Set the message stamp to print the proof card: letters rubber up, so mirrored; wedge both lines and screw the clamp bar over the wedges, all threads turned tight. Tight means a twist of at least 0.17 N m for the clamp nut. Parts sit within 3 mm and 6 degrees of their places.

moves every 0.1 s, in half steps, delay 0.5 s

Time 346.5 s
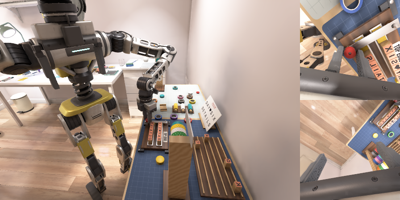C531 R452531335500600500570500572110e386489309 L488619399500600500576500435029e522546461

L500502500500400500500
L500500500500400500500e494512507
L500500500500400500500
L500500500498398501500
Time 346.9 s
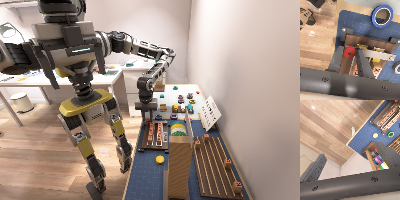C531 R452531335500600500570500572110e386489309 L489619399500600500600500507029e520550462

L498500501500398500500
L500500500500400500500e493514505
L500500500500400500500
L500500500500400500500
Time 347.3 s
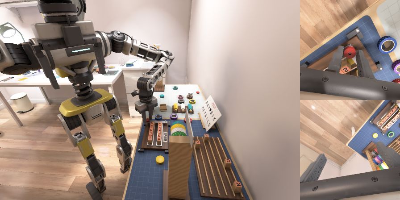C531 R452531335500600500570500572110e386488309 L489619399500600500567500574029e519553463

L498500501500410500500
L500500500500428500500
L500500500500454500500
L500500500499480498500
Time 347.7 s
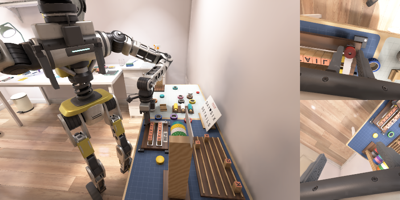C531 R452531335500600500570500572110e386489309 L489619399500600500496500600029e517557465

L500500500
L500500500500500500500
L500500500500500500471
hold
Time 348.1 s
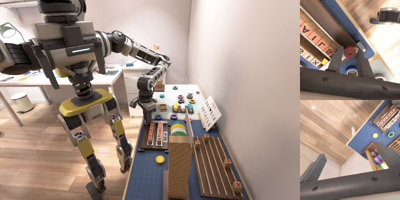C531 R452531335500600500570500572110e386489309 L489619399500600500439500579029e515560466

hold
hold
L500500500500514500500e505490498
L500500500500536500500
